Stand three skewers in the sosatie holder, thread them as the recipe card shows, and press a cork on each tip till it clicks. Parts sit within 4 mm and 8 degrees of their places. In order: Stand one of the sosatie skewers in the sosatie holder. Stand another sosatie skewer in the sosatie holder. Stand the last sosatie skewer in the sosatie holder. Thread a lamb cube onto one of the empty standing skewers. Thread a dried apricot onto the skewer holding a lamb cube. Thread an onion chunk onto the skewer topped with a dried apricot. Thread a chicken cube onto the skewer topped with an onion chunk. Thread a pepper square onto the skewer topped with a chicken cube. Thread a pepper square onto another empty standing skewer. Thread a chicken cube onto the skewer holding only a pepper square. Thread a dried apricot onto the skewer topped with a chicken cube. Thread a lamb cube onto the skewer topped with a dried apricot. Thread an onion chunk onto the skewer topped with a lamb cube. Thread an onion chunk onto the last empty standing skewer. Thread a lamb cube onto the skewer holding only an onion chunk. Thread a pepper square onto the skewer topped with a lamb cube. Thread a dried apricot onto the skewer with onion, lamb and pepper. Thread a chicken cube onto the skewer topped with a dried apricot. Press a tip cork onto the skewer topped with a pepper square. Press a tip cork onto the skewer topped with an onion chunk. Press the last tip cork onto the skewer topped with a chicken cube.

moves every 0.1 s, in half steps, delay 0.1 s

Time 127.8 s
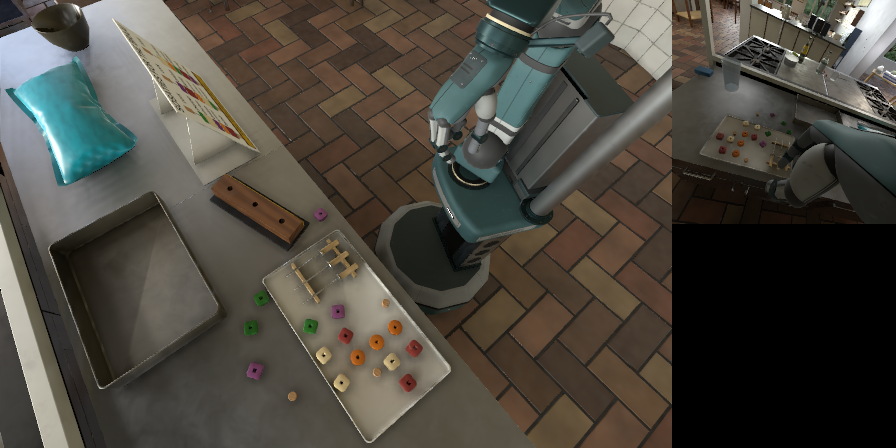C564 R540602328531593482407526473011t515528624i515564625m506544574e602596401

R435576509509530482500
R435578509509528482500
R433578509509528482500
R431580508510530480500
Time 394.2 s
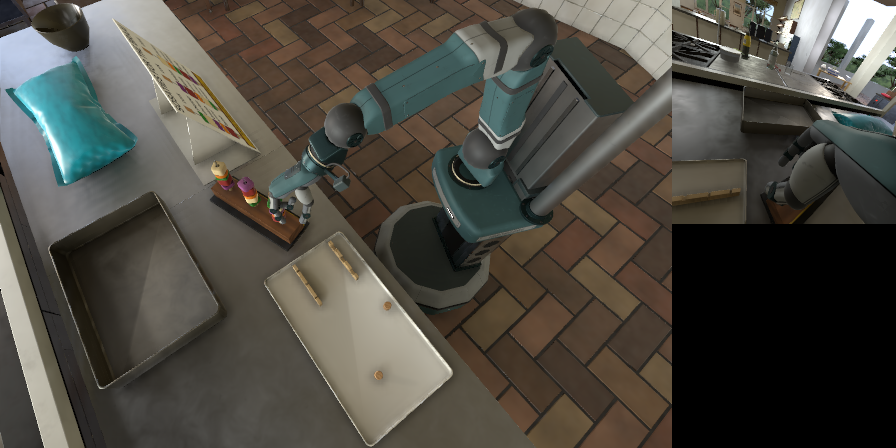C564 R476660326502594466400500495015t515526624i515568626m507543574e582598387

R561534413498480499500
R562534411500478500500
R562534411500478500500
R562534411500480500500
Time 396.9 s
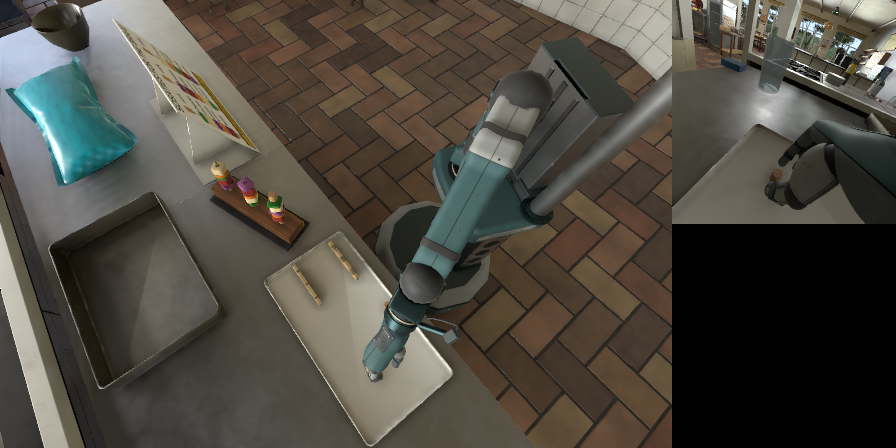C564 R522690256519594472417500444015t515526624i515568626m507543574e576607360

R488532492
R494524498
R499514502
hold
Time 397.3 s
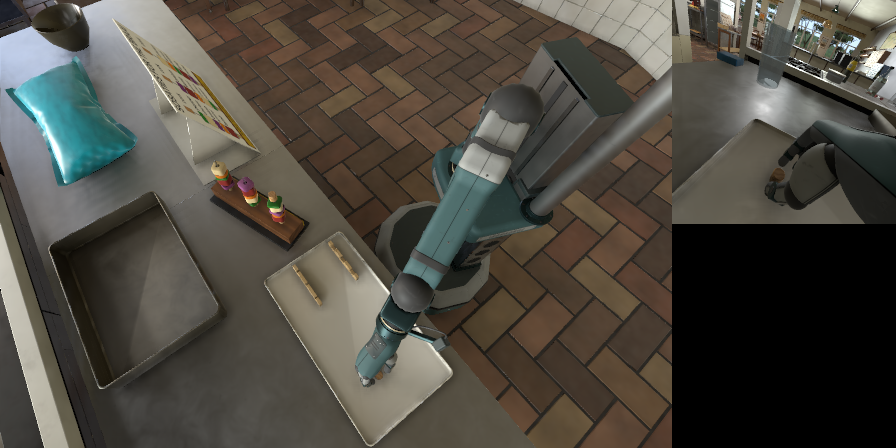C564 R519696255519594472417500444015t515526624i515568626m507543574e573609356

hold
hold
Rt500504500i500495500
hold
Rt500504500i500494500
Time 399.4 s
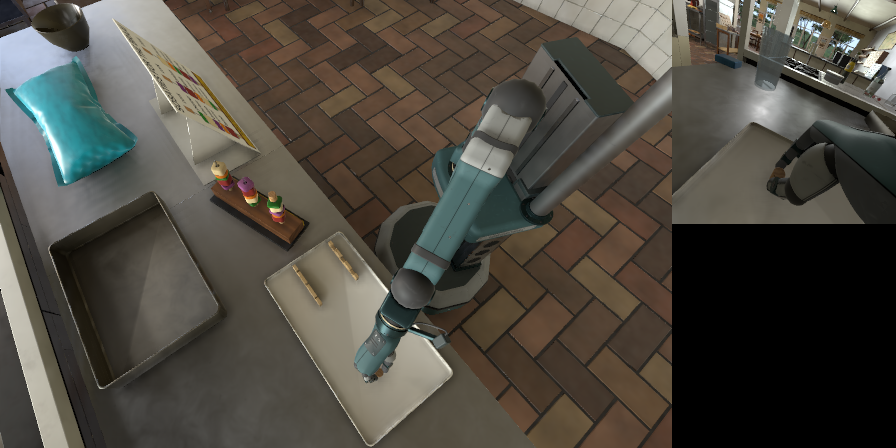C564 R517690257518594471416500446006t515531624i516560626m507544565e574607359

R451456565500514500500m500500501
R441460579500516500500m500500502
R438462585500518500500t501505499i501494498
R437462586500520500500t501506499i501493498
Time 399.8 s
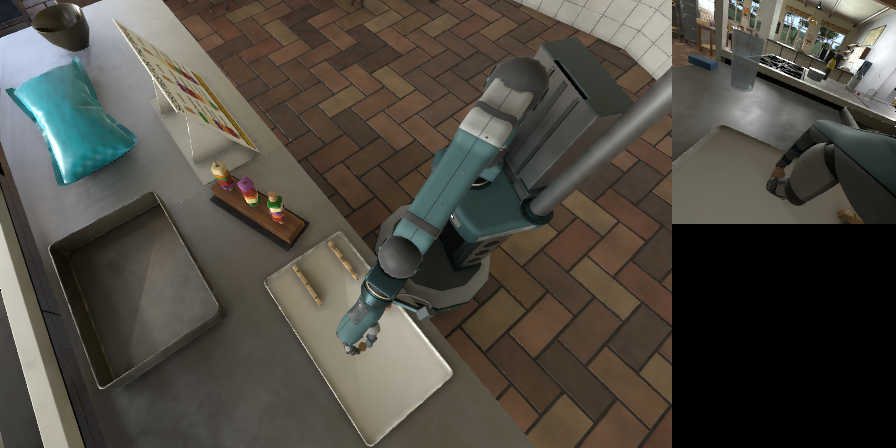C564 R506681272515594469410500456006t516531624i516559626m507544566e575603369

R435460586500520500500t501507498i501492497m500500499
R435460588502520501500t501509498m500501498
R434460590502520501500t501510497i501491497
R434462590502520501500t501511497i502490497m500501498
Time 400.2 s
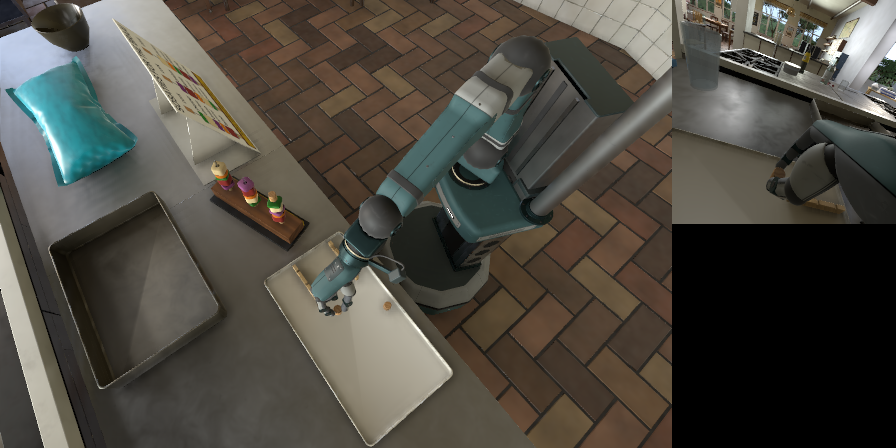C564 R494674287511594467405500468006t516531624i516559625m507545565e576601375

R435462588502520501500
R435462588500520500500
R434460590500522500500m500500499
R434460590500520500500
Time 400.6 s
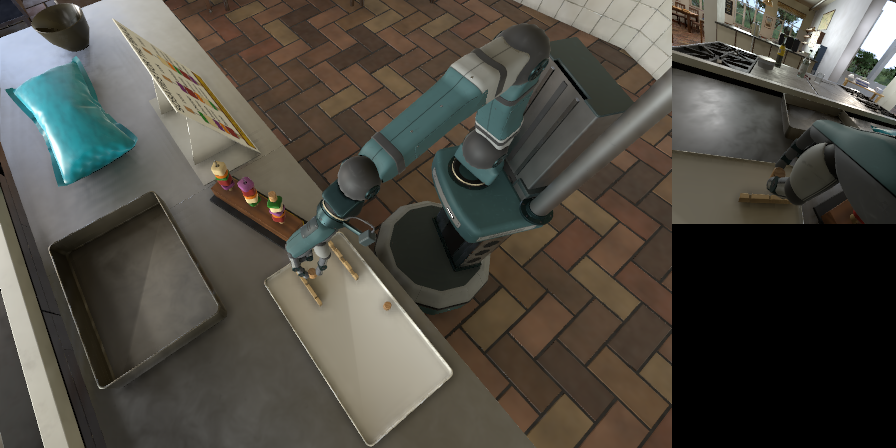C564 R481666305506594466402500482006t516532624i517559626m507545563e577599381

R434462590502520501500
R434462590502520501500
R434464590500520500500
R434466590500520500500
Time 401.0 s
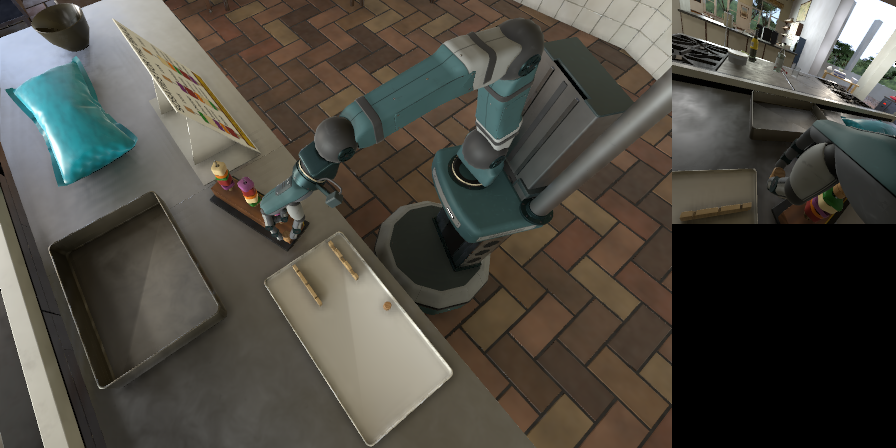C564 R466656325500594466400500499006t516532624i517559626m507545563e574600385

R433470592500520500500
R431478593500520500500
R431484593500520500500
R436492588500518500500
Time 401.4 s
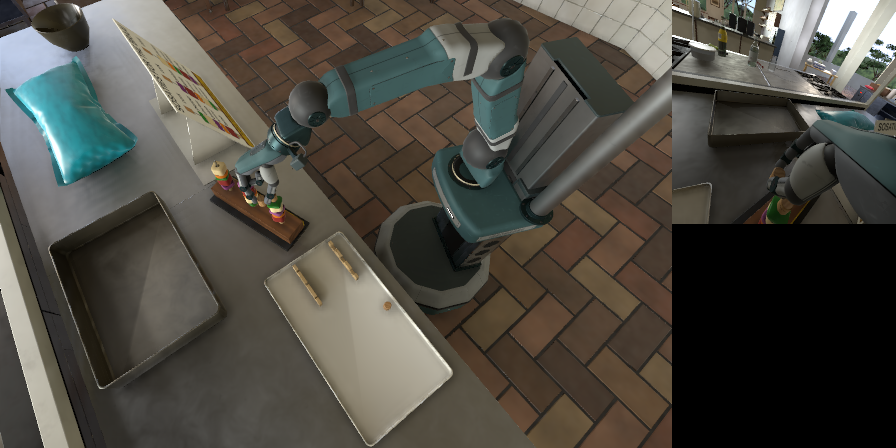C564 R454652341496594466401500512006t516532624i517559626m507545563e570601386

R446500576501516502500
R459504559501512502500
R472506540t501508498i500491497
R485506525500504500500t501507498i500492497
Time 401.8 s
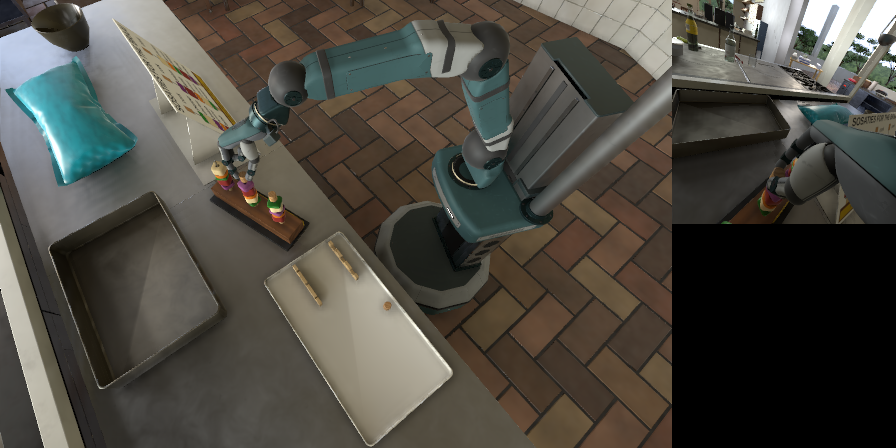C564 R443651355493594467402500522006t516532624i517559626m507545563e563603388

R492502512t501504499i500496499m500499501
Rm500499502
Rm500499503
R499502502500500500500
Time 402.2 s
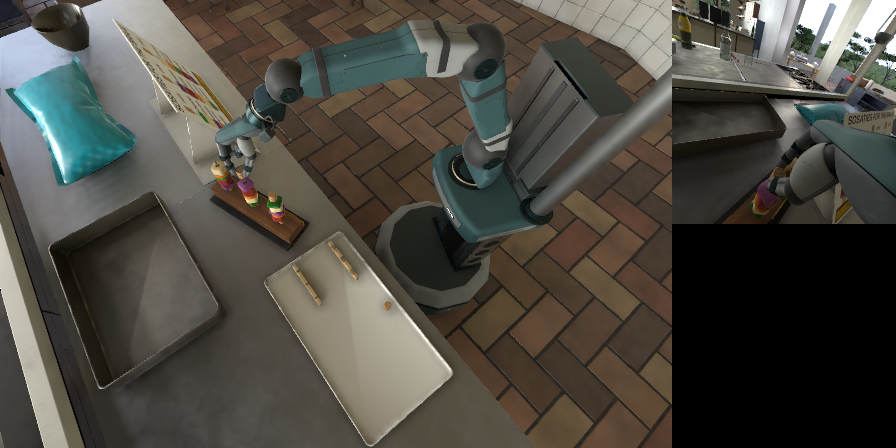C564 R442652357492594467403500523006t516531624i516560626m507544564e562604389

hold
hold
hold
R499506502
R498512501
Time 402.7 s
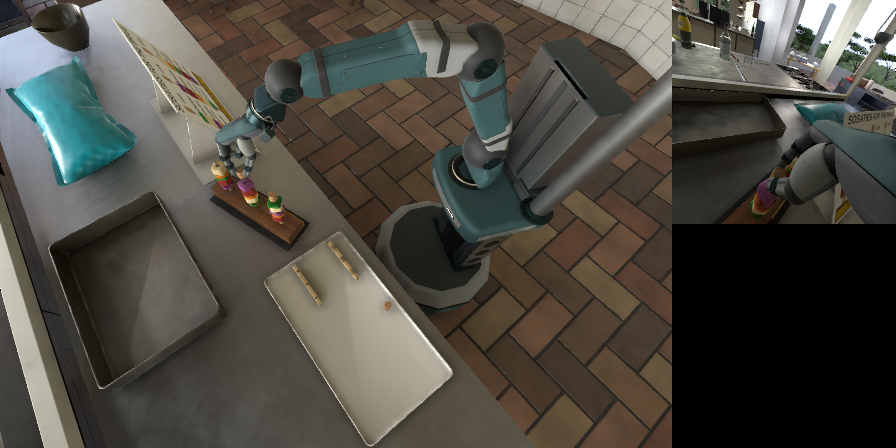C564 R442652358492594467403500523006t516531624i516560626m507544566e562604389

R498516501
R500516500
R500516500
R500516500
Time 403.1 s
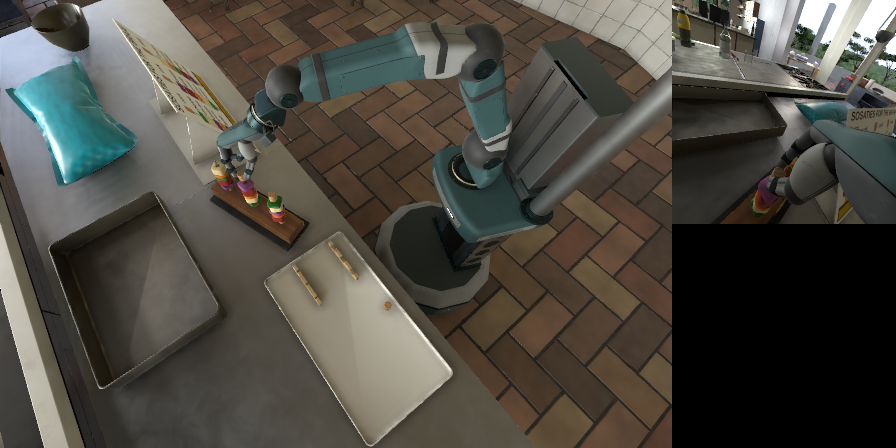C564 R441656358492594467403500523006t516531624i516560626m507544566e561604389

R500514500
R500512500
hold
hold
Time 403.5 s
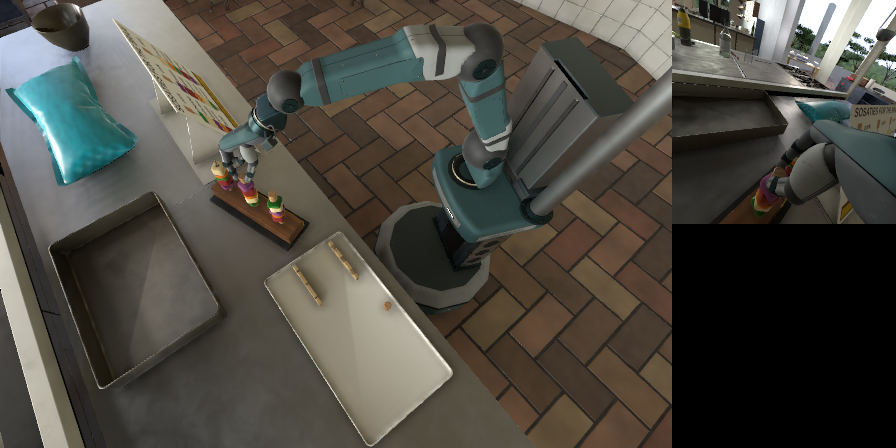C564 R441658358492594467403500523006t516532624i516560626m507544566e561604389

R499498502t500505499i501494498
R499494502t500506499i501493498
R500490500t500507498m500500499
R500490500t501508498i501493498m500501498
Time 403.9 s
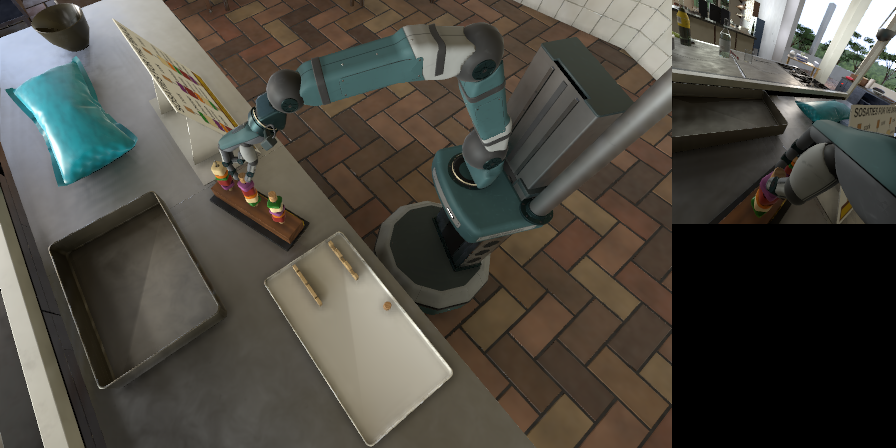C564 R441658358492594467403500523006t516531624i516559626m507544566e561604389

R502492501i501492498
Rt500505499i500495499
R500498500m499499501
Rm499499502
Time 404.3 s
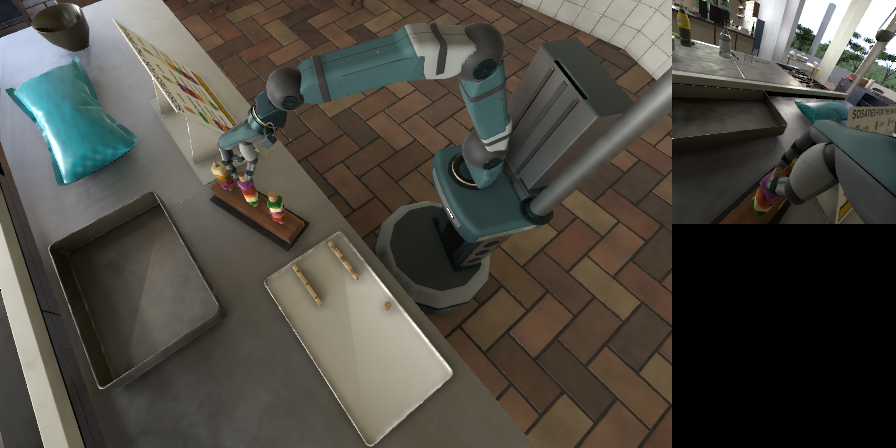C564 R441656358492594467403500523006t516531624i516559626m507545564e561604389

hold
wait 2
R500502500
R500506500
R500508500
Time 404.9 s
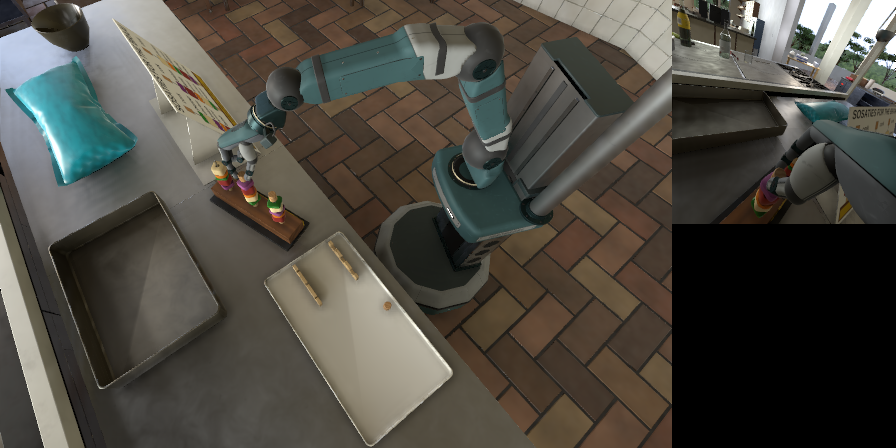C564 R441657358492594467403500523006t515531624i516559626m506544566e561604389

R500506500
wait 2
Rt501504499i501496499m500500501
Rt500501500i500499500
Rt500499500i500501500m500500499
Rt500497500i499503500m500500499
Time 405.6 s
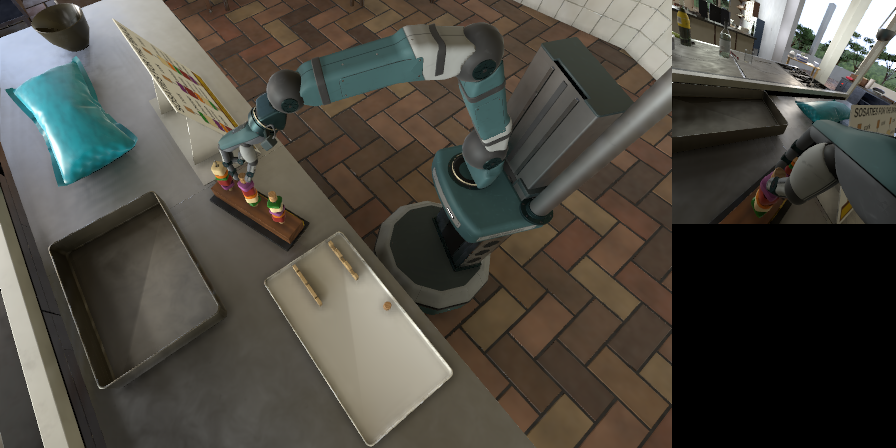C564 R441658358492594467403500523007t515530625i516560626m506544566e561604389

Rt500495500i499505500
Rt500492500i499510499m500500502
Rt500496500i500507499m500501504
Rt500499500m500500504
Ri500501500m500501504
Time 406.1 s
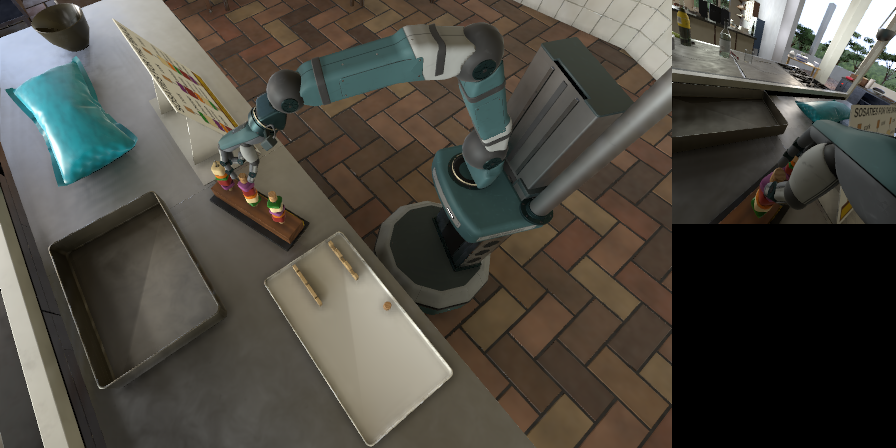C564 R441658358492594467403500523017t515524625i515568625m506544567e561604389

Ri500499500m500500502
R502498501m500500502
R501486502m500500502
R506472502m500500502
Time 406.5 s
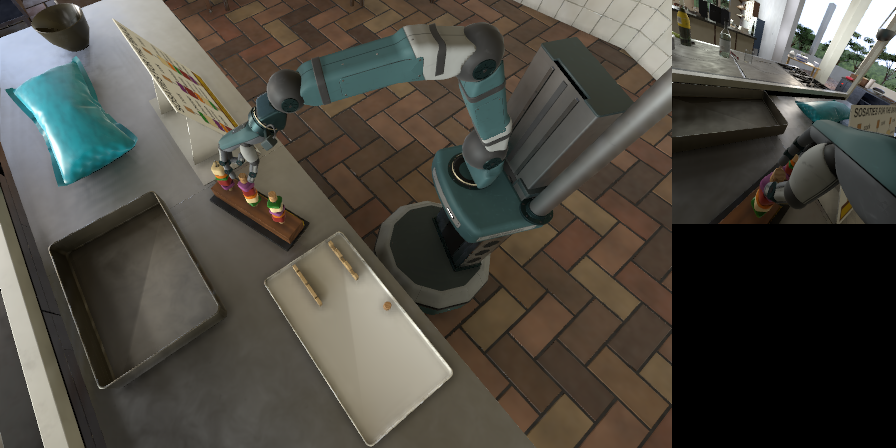C564 R441658358492594467403500523017t515525625i515569625m506544571e561604389

R518464495498500501500m500500502
R533462484495500503500
R555468467493500504500
R571480451488498505500m500499501
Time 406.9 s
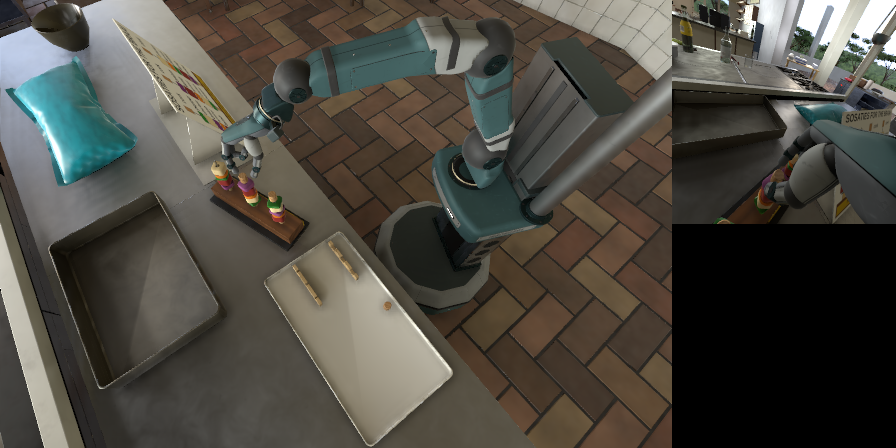C564 R448650355490593464403499523016t515525625i515568625m506544573e569601389

R582490442488496505500
R588498437486496505500
R590510436486494505500
R591522434484492504500
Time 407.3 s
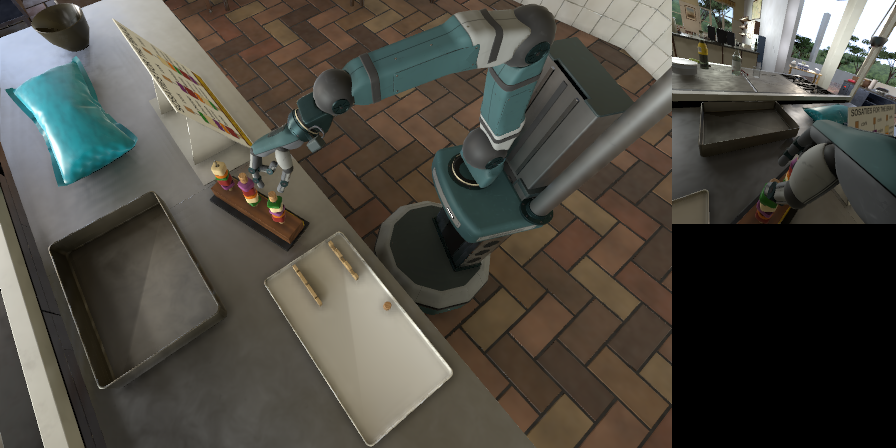C564 R463649344487589456402497522016t515525625i515568625m506543574e581597391

R589532433484492504500
R586538434485492502500
R584542436485490500500
R583546438485490500500
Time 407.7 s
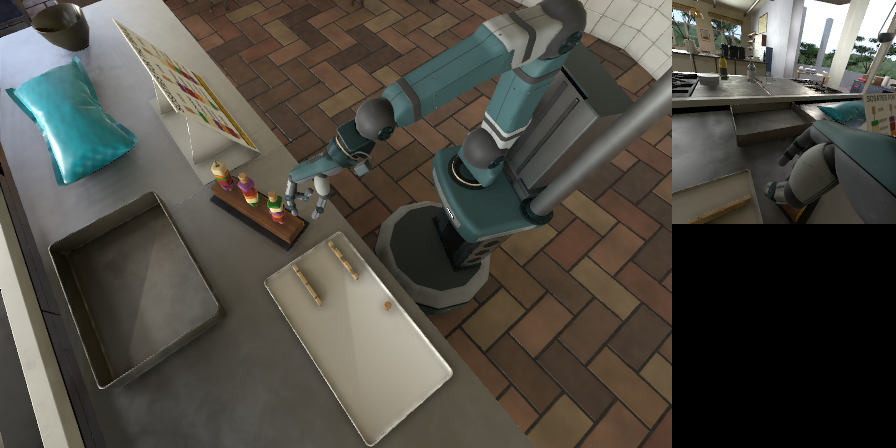C564 R484656329488583445401496515016t515525625i515568625m506543574e596596395

R581552437485488500500
R581554437485488500500
R581554439485488500500
R583554440484486500500
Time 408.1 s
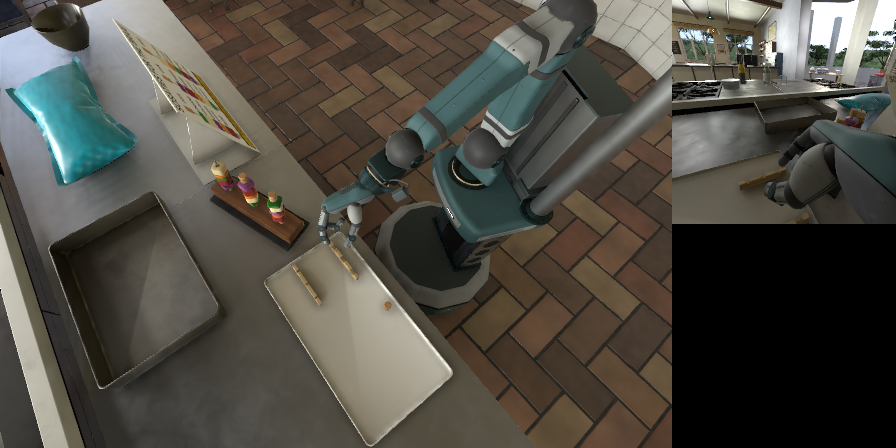C564 R499666318491577437400496509016t515525625i515568625m506543574e600596397

R581554437484486498500
R581554437485486496500
R581554439485484496500
R578554441486484496500
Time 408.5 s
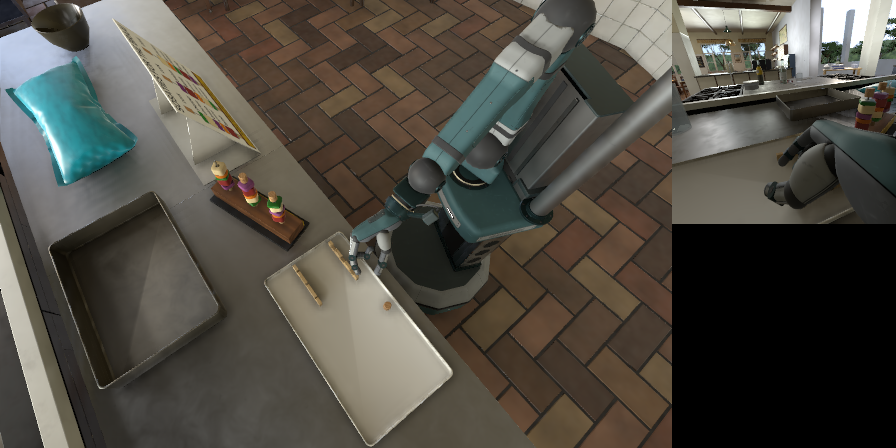C564 R518678304500569427400498498016t515525625i515568625m506543574e598596397

R571548447486486496500
R560540454488488497500
R544528467492490498500
R527518478494494498500
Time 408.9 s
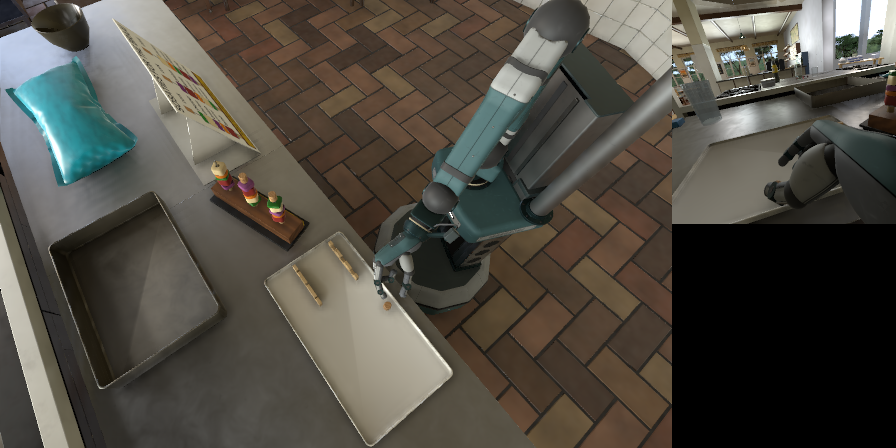C564 R530687295508563423401499490016t515525625i515568625m506543574e594596391

R516510488
R508504494
hold
hold
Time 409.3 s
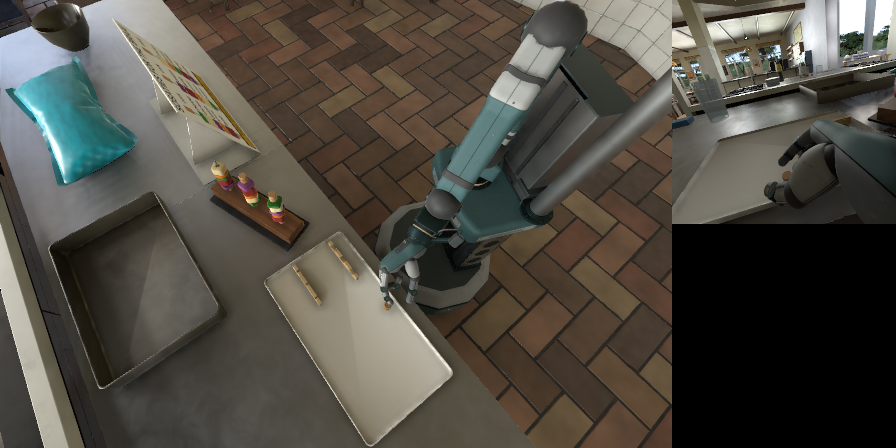C564 R532688294509562422401500488016t515525625i515568625m506543574e593596390

hold
hold
R500500500500500500500
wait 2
R490508499500502500500
R480518497500504500500
R474528497500504500500
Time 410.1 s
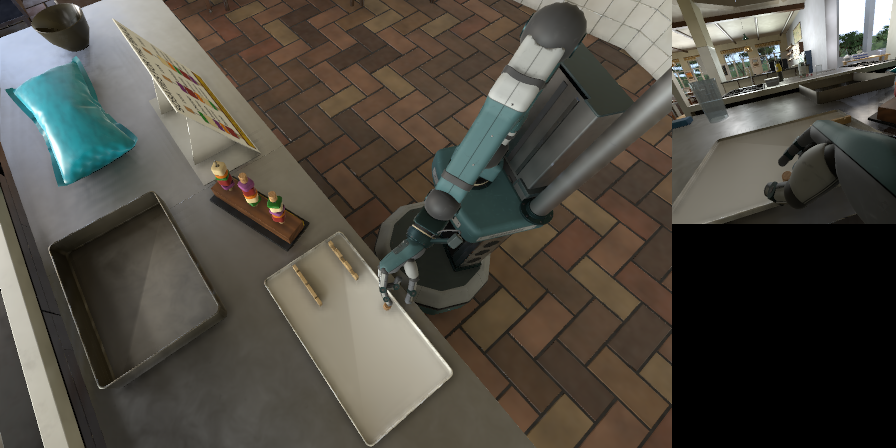C564 R530690293508562422401500489016t515525625i515568625m506543574e591596388

R476530498500504500500
R484528500
R491524502500502500500
R498514501
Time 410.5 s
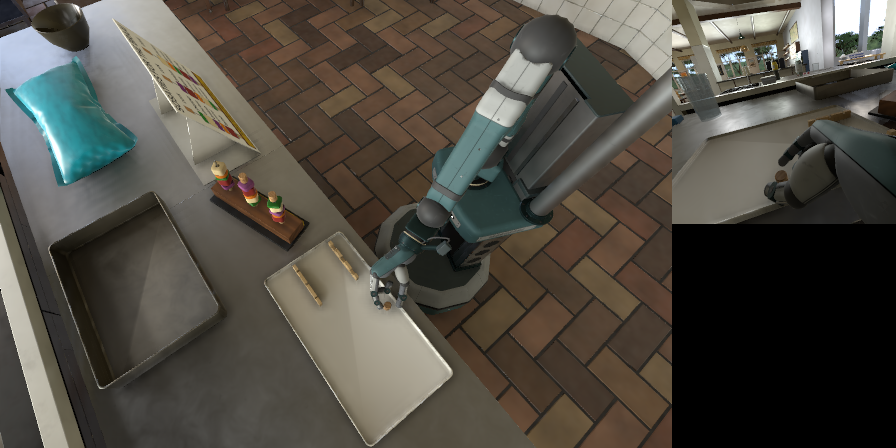C564 R527695293507562422400500491016t515525625i515568625m506543574e587597383

hold
hold
Rt500506500i500496500
hold
Ri500495500
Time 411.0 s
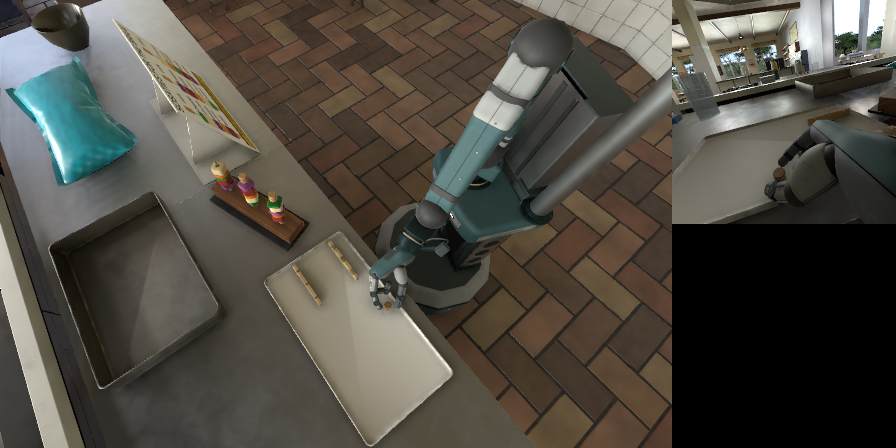C564 R526696293507562422400500491011t515529625i515566625m506543574e586598381

Rt500505500i500495500
Rt500505500i500495500
Rt500505500i501495500
Rt500502499i500497499
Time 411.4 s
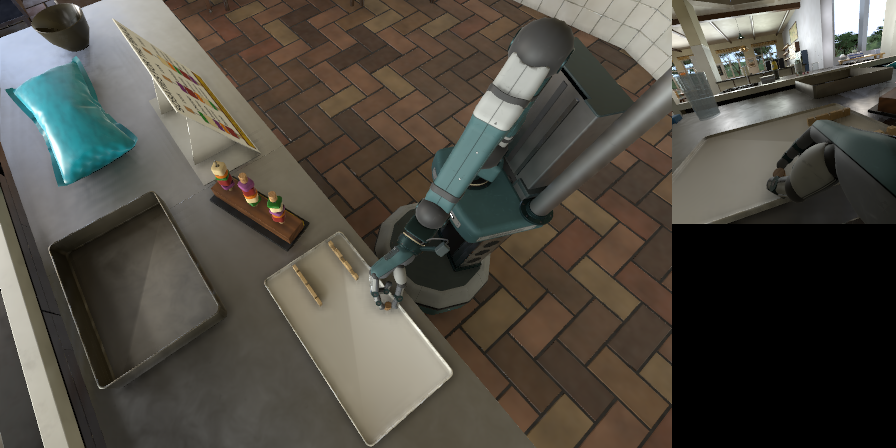C564 R526696293507562422400500491005t515533625i515562626m506543574e586598382

Rt500506498i501494498m500500499
Rt500510496i501490496m500500497
hold
Rt501511497i501490497m500500497
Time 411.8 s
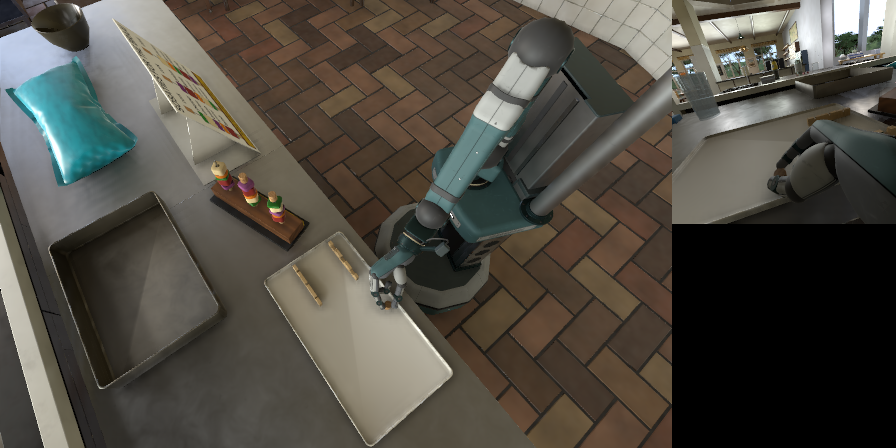C564 R526696293507562422400500491003t515534624i516560625m506543572e586598382

Rm500500497
Rm500500497
Rm500500497
R500498500
R499486502t501510497m500500497
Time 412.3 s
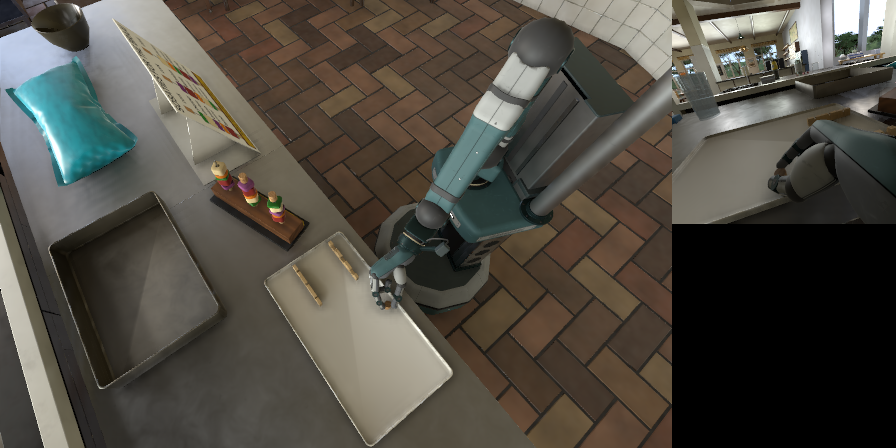C564 R526696293507562422400500491003t515534624i515561625m507543568e586598382

R497470503
R487454511500504500500
R474448520500508500500m500501497
R455446535500514500500
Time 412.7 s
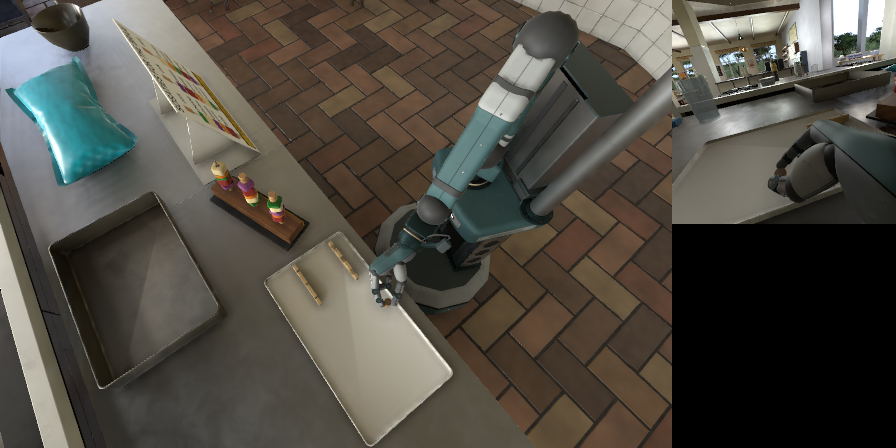C564 R525689294505562421400500493003t515534624i515561625m507544565e591596388

R439448548500518500500
R429446555500520500500
R426446559500522500500
R425446560500522500500
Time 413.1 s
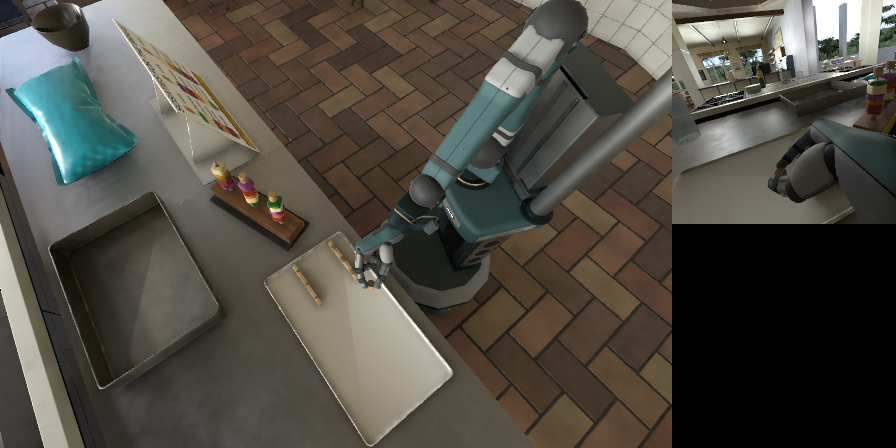C564 R512678304495561421400500506004t515534624i515561625m507545563e596596394

R425448562502522501500
R423446562502522501500
R421446561500522500500
R421446561500520500500
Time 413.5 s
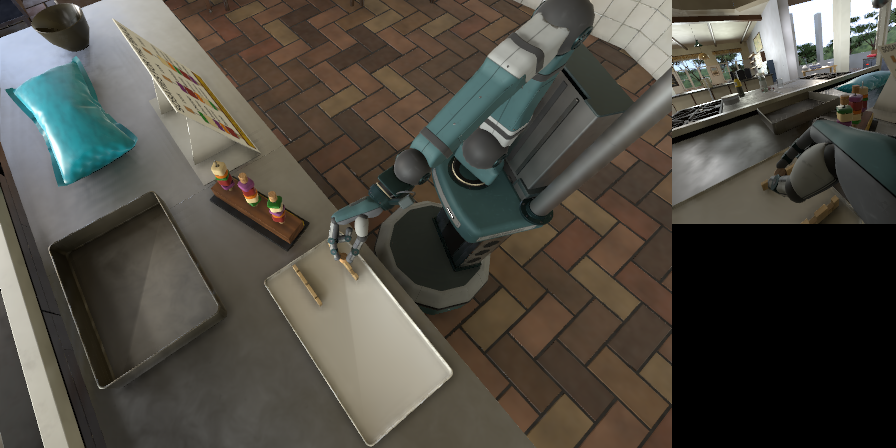C564 R496666316484562423402500521004t515534624i515561625m507545563e598596396

R423446562502520501500
R423446562502520501500
R423446562499520502500
R421452563499518502500
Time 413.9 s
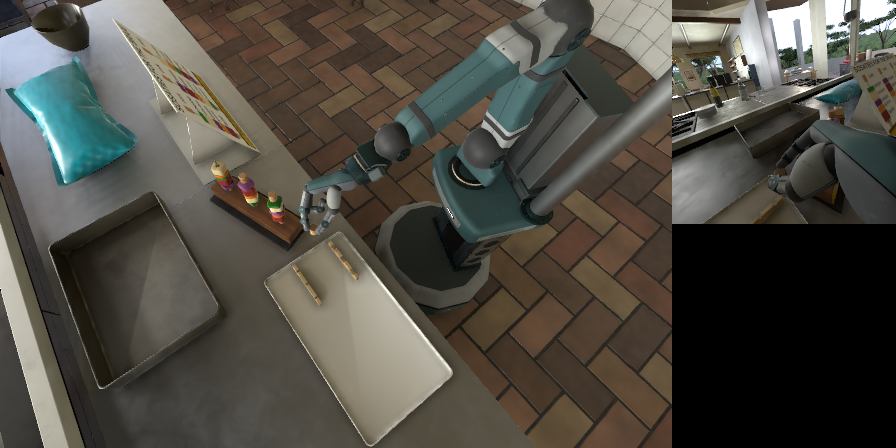C564 R480655328473562426406501535004t515534624i515561625m507545563e596596395

R420458565502518501500
R418464567500518500500
R415472568499518502500
R415482570499518502500
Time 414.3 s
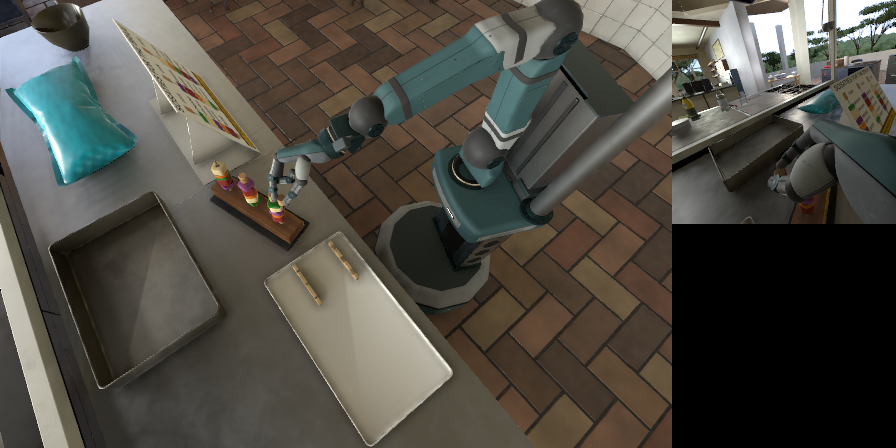C564 R463646341464562430411501547004t515534624i515561625m507545563e589596393

R413490569500518500500
R412500571500516500500
R412510571499516502500
R415518570499514502500
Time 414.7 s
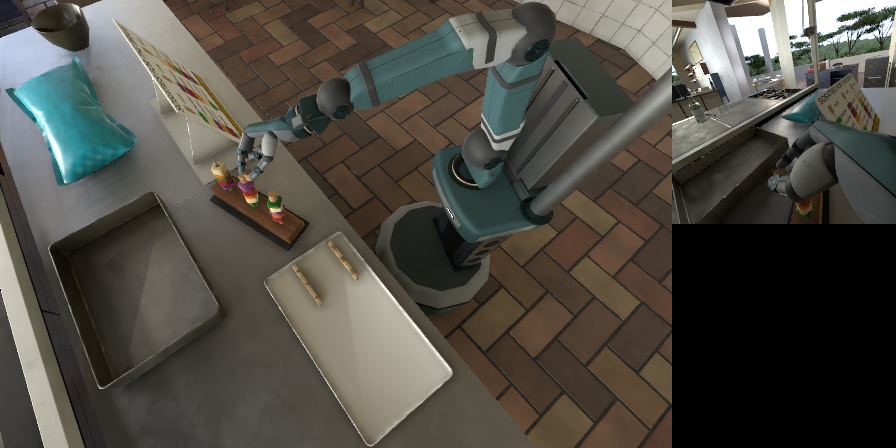C564 R445645354456562435418501557004t515534624i515561625m507545563e576598391

R419524567499514502500
R430528558500512500500t502510497
R441526548500510500500
R459520535
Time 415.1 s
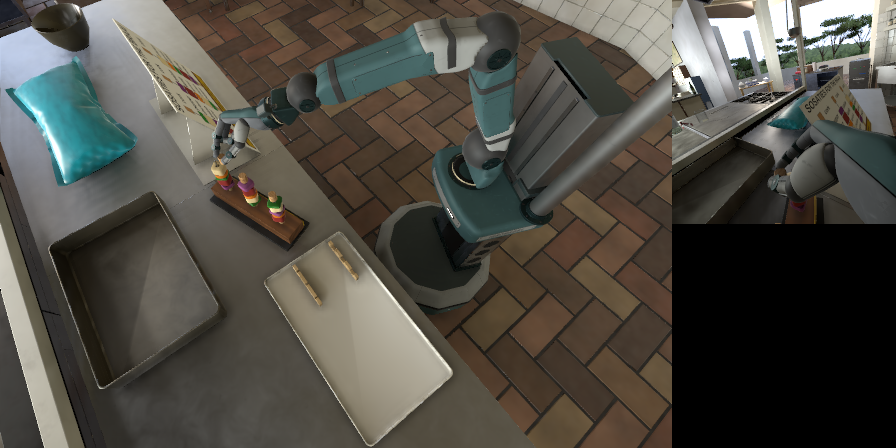C564 R431649365451562439423501563004t515534624i515561625m507545563e566602392

R475514524501504502500
R488506513
R494502507
R497502503
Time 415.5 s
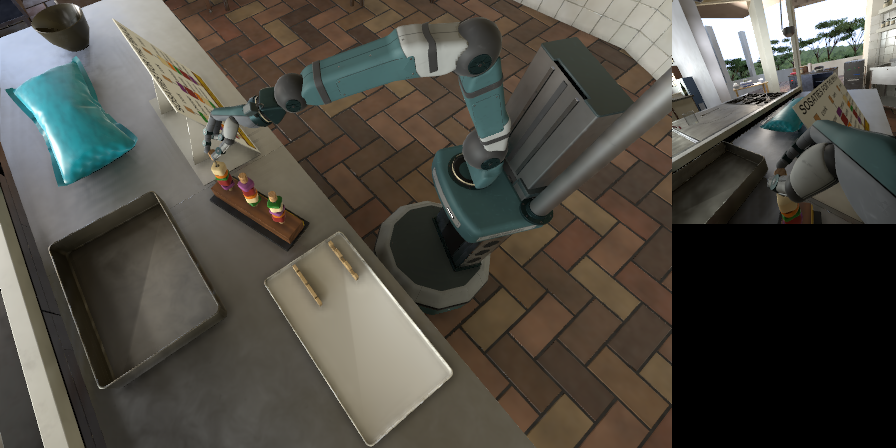C564 R424652370448562441425500566004t516534624i515561625m507545563e561604392

hold
R499500502
hold
hold
hold
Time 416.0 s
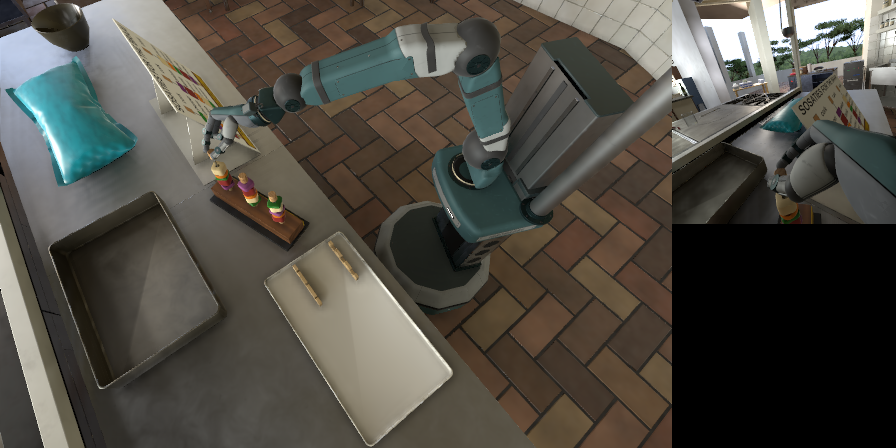C564 R424652371448562441425500566004t516534624i515561625m507545563e560604392

R501506498
R499512498
R499516498
R500516500
R500516500
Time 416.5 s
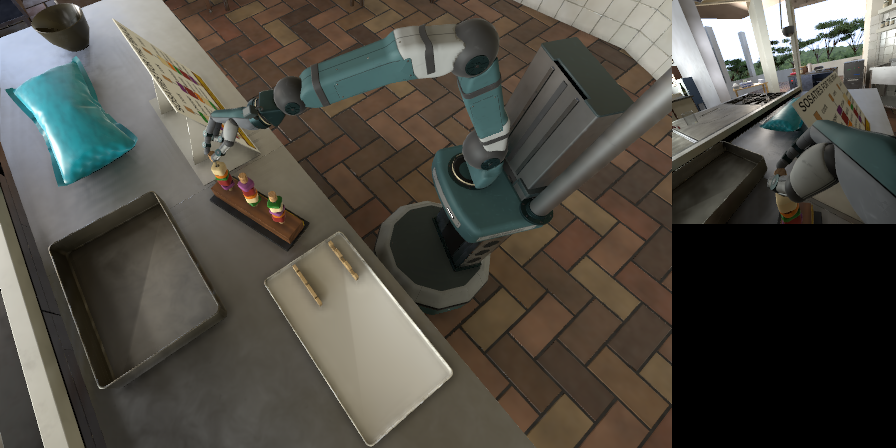C564 R424654371448562441425500566004t516534624i515561625m507545563e560604392

R500516500
R500516500
R500512500
R500506500
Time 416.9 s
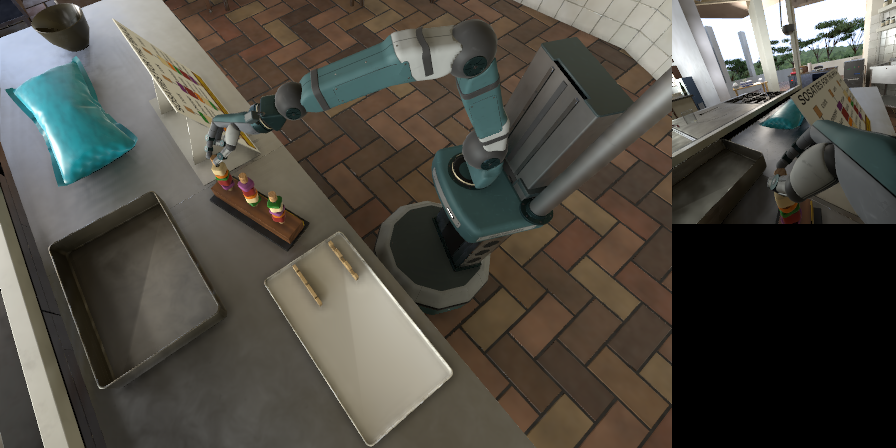C564 R424658371448562441425500566004t516534624i515561625m507545563e559605392

hold
R500500500
R500494500
R500490500
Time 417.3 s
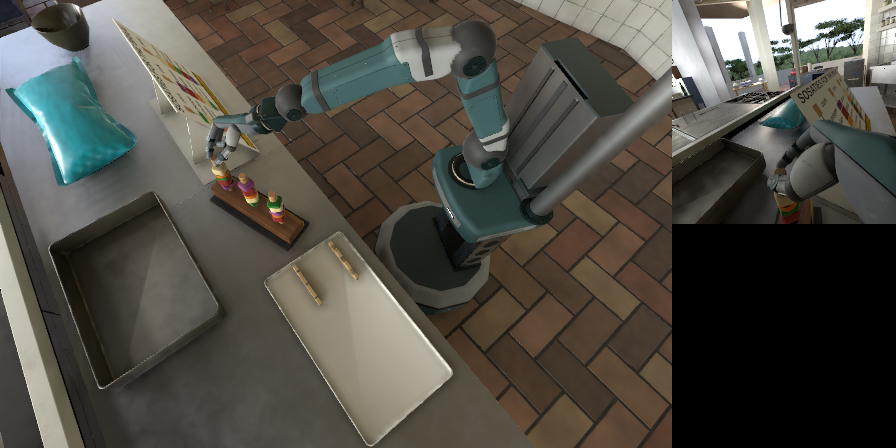C564 R424658371448562441425500566004t516534624i515561625m507545563e559605392

R500488500
hold
R500496500
hold
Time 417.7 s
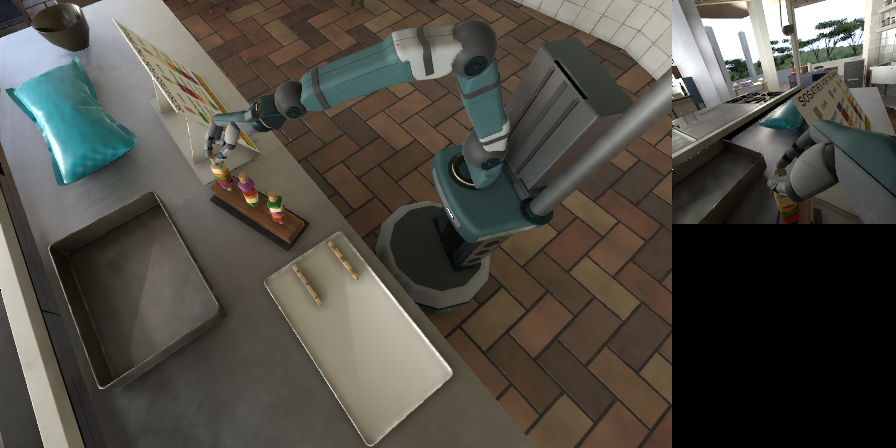C564 R424656371448562441425500566004t516534624i515561625m507545563e559605392

hold
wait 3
R500504500
R500506500
R500508500
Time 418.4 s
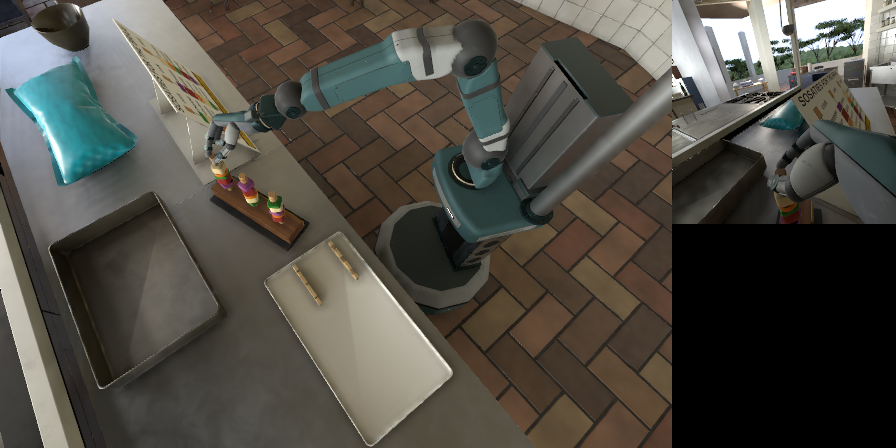C564 R424656371448562441425500566004t516534624i515561625m507545563e559605392

R500506500
hold
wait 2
R502500501t501505499i501495499
Rt501500500i500499500
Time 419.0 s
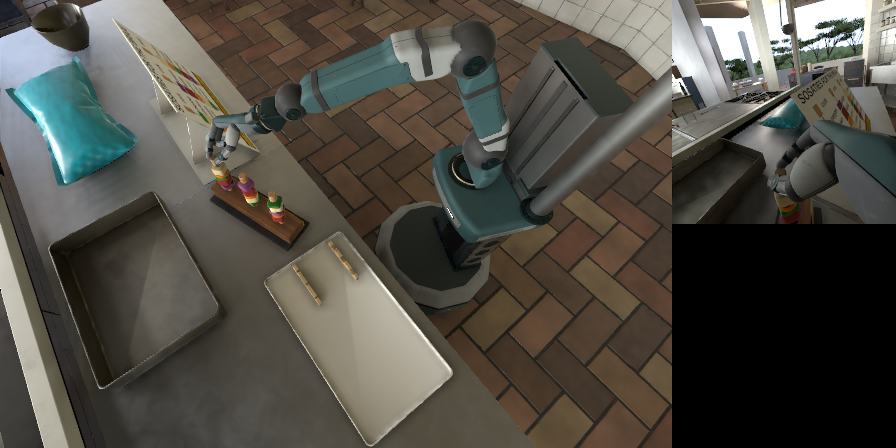C564 R424658371448562441425500566004t516534624i515561625m507545563e559605392

Rt500498500i500502500
Rt500496500i500504500
Rt500489500i500511500m500500502
Rt500481500i500518500m500497504
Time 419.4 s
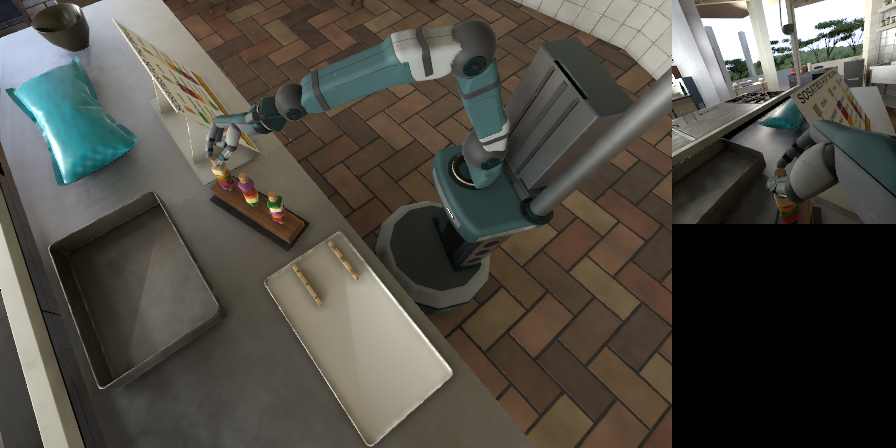C564 R424658371448562441425500566008t516531624i515564625m507545563e559605392

Rt500485500i500514500m500498507
Ri500507500m500499507
Rm500501506
Rm500501504
